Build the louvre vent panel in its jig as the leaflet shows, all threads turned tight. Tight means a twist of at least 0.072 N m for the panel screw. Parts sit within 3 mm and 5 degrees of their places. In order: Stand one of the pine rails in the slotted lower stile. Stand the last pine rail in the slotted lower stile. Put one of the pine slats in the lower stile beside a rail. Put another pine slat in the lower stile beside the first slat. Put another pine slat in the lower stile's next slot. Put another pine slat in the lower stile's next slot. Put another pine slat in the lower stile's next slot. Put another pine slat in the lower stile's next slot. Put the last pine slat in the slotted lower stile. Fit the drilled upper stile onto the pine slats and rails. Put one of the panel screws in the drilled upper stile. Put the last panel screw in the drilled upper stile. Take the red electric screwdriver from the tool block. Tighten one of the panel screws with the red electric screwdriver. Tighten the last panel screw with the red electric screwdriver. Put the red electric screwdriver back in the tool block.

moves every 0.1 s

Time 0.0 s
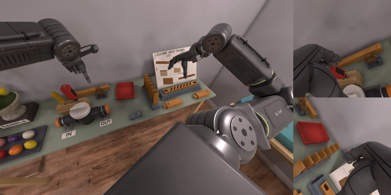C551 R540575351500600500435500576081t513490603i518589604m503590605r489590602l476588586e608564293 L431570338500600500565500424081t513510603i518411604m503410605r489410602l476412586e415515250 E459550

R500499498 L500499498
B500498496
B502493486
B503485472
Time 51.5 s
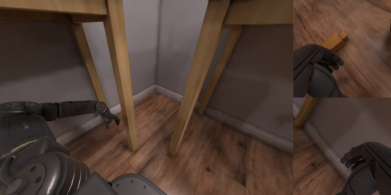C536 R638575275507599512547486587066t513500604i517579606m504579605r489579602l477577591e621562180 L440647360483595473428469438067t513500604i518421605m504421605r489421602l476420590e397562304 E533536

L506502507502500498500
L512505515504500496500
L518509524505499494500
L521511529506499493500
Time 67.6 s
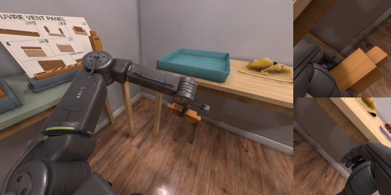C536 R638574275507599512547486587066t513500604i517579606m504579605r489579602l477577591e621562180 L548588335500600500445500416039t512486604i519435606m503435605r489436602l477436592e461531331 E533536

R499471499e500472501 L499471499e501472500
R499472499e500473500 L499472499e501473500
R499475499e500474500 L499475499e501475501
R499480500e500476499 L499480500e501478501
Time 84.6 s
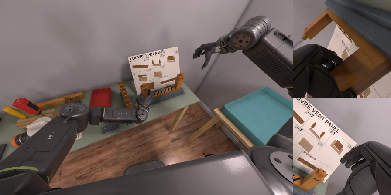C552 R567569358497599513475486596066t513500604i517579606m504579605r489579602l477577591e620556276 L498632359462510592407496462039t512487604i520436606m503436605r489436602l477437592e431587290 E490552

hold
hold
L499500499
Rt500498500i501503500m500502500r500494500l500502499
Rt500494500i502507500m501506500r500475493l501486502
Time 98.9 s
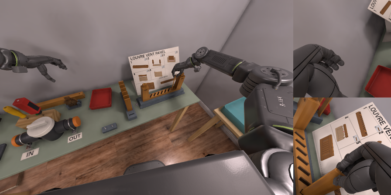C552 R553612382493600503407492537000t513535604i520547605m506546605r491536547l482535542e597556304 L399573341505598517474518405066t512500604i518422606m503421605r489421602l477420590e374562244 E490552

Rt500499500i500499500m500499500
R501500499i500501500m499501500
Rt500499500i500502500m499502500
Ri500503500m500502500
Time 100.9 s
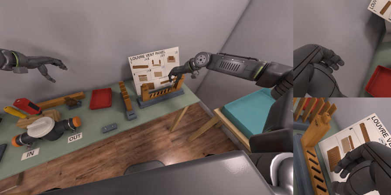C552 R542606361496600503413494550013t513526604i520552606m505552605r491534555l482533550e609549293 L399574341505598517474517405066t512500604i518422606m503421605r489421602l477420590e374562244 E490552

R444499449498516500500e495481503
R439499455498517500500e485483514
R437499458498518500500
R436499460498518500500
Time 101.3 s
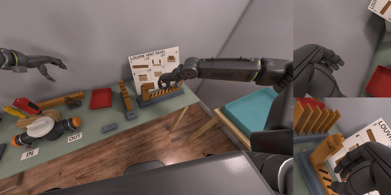C552 R523605346498600502424497564013t513526604i520552606m505552605r491534555l482533550e607543295 L399573341505598517474517405066t512500604i518422606m503421605r489421602l477420590e374562244 E490552

R435498461498518500500
R435498462499519500500
R435499462499519499500e441498539
R434500465499519499500e432497538
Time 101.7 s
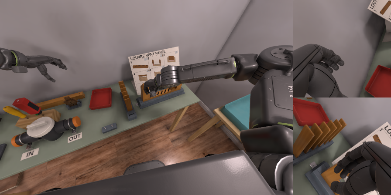C552 R503605335500600500438500578013t513526604i520552606m505552605r491534555l482533550e593542306 L399573341505598517474517405066t512500604i518422606m503421605r489421602l477420590e374562244 E490552

R433502471499519499500e422499535
R434506484499518500500e420504529
R436511501499517500500
R445514513499514500500
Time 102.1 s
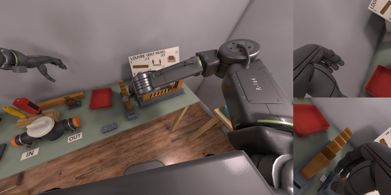C552 R482607331501600499454502589013t513526604i520552606m505552605r491534555l482533550e569542317 L399573341505598517474518405066t512500604i518422606m503421605r489421602l477420590e375562244 E490552

R457516517499511500500
R471517515499508500500
R484519510
R494521505
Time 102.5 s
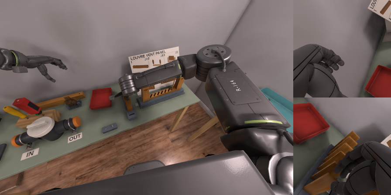C552 R472613335501600497462503592013t513526604i520552606m505552605r491534555l482533550e555547319 L399573341505598517474517405066t512500604i518422606m503421605r489421602l477420590e375562244 E490552

R499521502
R501517500
hold
R501505499
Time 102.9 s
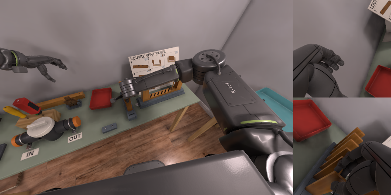C552 R472618336501600497462503592013t513526604i520552606m505551605r491534555l482533550e554551319 L399573341505598517474518405066t512500604i518422606m503421605r489421602l477420590e375562244 E490552

hold
Rm500502500
hold
hold
Rm500504501
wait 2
R502500500t500505500i500494500m500497501
R502500501
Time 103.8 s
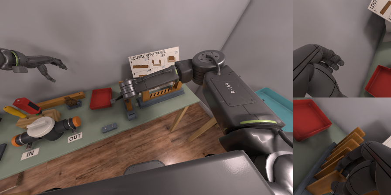C552 R472619336501600498462502592011t513527604i520551606m505550605r491534555l482533550e554551319 L399573341505598517474518405066t512500604i518422606m503421605r489421602l477420590e375562244 E490552

Rt500505500i500493500m500496501e499498500
R502500500t500505500i500493499m500495500
Rt499500500i500497500m500495500
R502498498t501509497i498494498m500496498
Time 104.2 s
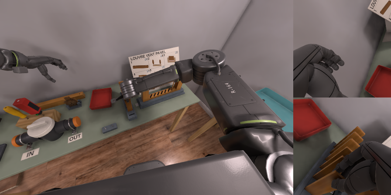C552 R472619336501600498462503592003t513529605i521545606m505545606r491534555l482533550e554551319 L399574341505598517474518405066t512500604i518422606m503421605r489421602l477420590e375562244 E490552

R501489499t503527487i496487494m499489493r500500498l501500499
R502478499t507541474i494480489m499483488l501500498
R503466500t508542469i494478487m499481486r500500498
R507459500500498500500t508542470i493477487m499480486r500500498l501500498e511475498
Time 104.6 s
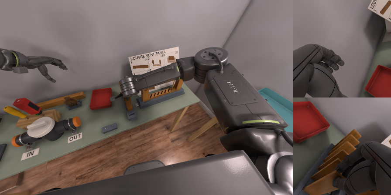C552 R473614336501600498462503592000t513532604i520544606m504544605r491534554l482533548e555548319 L399574341505598517474518405066t512500604i518422606m503421605r489421602l477420590e375562244 E490552

R521460501501494501500r500500498l500500498e528476496
R538466503501489501500t507541471r500500498e548478492
R554474505501485501500r500500498l500500498e566486487
R565481506501482501500e577490479
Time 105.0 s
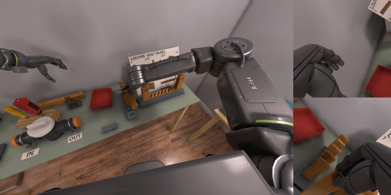C552 R482603337500600499454501589000t513532604i520544606m505545605r492534551l482533546e568541317 L399573341505598517474518405066t512500604i518422606m503421605r489421602l477420590e375562244 E490552

R569486509502481502500r500500498l500501498e580494472
R570489512502480502500
R569491518502480502500r500501498l500501498
R567495525502480502500
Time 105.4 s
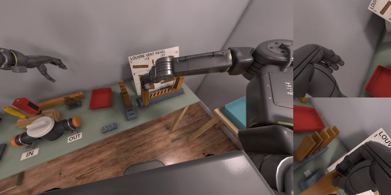C552 R503598341499600500436499577000t513532604i521544606m505545605r492534549l482534544e591540307 L399573341505598517474518405066t512500604i518422606m503421605r489421602l477420590e374562244 E490552

R563499533502481502500
R559502540502481502500r500501498l500501499
R555505545502482501500
R552507549502483501500
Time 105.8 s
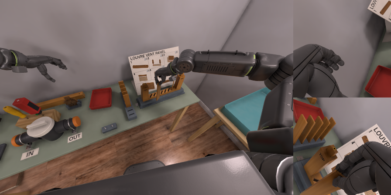C552 R521599352496600501421496562000t513532604i521544606m505545605r492535547l482535543e604543298 L399573341505598517474518405066t512500604i518422606m503421605r489421602l477420590e374562244 E490552

R550509551503484501500
R548510551503484502500
R544510549503485502500
R540509544502486502500e484516514
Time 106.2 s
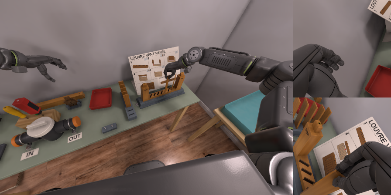C552 R537602369495600502412494548000t513532604i521544606m505545605r492536547l482535542e604549299 L399573341505598517474518405066t512500604i518422606m503421605r489421602l477420590e374562244 E490552

R531507535502489501500
R523504526502492501500
R514503515502495500500
hold
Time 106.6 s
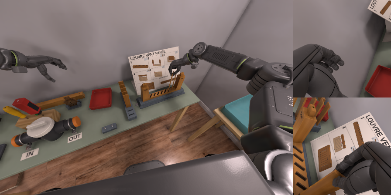C552 R545604378493600503408492538000t513532604i521544606m505545605r492536547l482535542e599553303 L399573340505598517474517405066t512500604i518422606m503421605r489421602l477420590e374562243 E490552

hold
hold
hold
hold
R499502498499501501500
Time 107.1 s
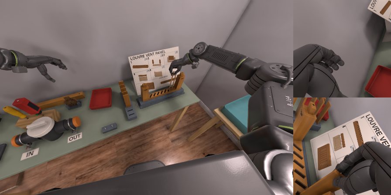C552 R546605379493600504408492537000t513532604i521544606m505545605r492536547l482535542e598553303 L399573341505598517474517405066t512500604i518422606m503421605r489421602l477420590e374562244 E490552

R499505498498502501500
R499508498498503501500
R500509498
R500511498
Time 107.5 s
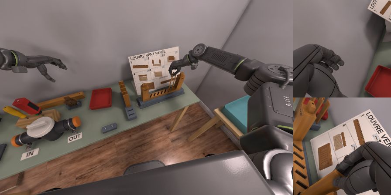C552 R545607379492600502409492540000t513532604i521544606m505545605r492536547l482535542e598554303 L399573341505598517474518405066t512500604i518422606m503421605r489421602l477420590e374562244 E490552

R500513498
R500513499
R500513499
R500509499
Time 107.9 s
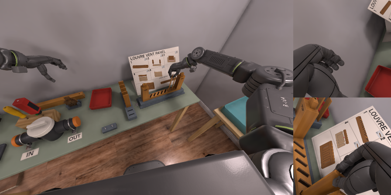C552 R545611379492600502409492540000t513532604i521544606m505545605r492536547l482535542e598556303 L399573341505598517474518405066t512500604i518422606m503421605r489421602l477420590e374562244 E490552

hold
hold
hold
Rt505533481i494482490m498485491
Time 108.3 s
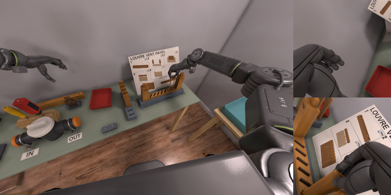C552 R545612379492600502409492540000t513533604i521544606m505545605r492536547l482535542e598557303 L399573341505598517474518405066t512500604i518422606m503421605r489421602l477420590e374562244 E490552

Rt501512495i498493497m499494497
Rt500499500i500501500m500501500
Rt500499500i499501500
Rt500499500i500502500m500502500
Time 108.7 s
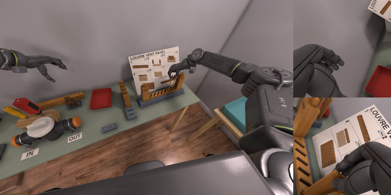C552 R545612379492600502409492540004t513530604i521546606m506546605r492536547l482535542e598557303 L399573341505598517474518405066t512500604i518422606m503421605r489421602l477420590e374562244 E490552

Rt500499500i500502500m500502500
Rt500495500i500507500m500506500r500500501l500500501
Rr500498503
Rt500497500i499504499m500503500r500499505l500499503
